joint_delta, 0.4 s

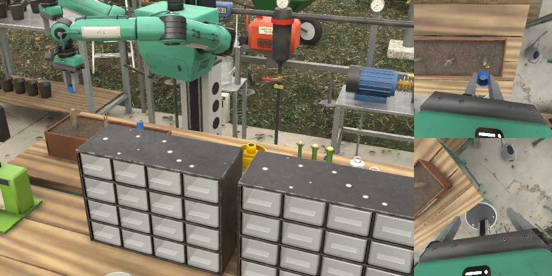R joints 129 51 -100 103 -61 105 -111, 507 -276 358, -1 0 -100, -26 -96 0, 110. L joints 112 7 -103 63 114 -92 55, 684 -3 253, 0 1 -100, 3 -100 -1, 26. Torso joints 602. Base. Camera 1763 1314 909, -73 -50 -47, -55 83 -2

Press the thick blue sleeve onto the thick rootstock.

L488482500477492506496475 B500500500
